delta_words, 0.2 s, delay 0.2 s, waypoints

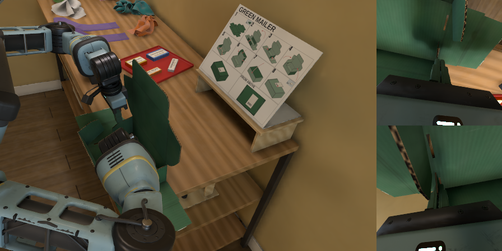R -29 708 564, 39 88 25, -55 0 84, 2. L -161 660 777, 12 99 8, -54 0 84, 0. Base. Camera 747, 8 65 76, 99 -12 0

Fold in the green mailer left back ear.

R left 2 down 8 near 1 tipleft 1 close 2 L down 2 tipaway 0 open 5 B500500500
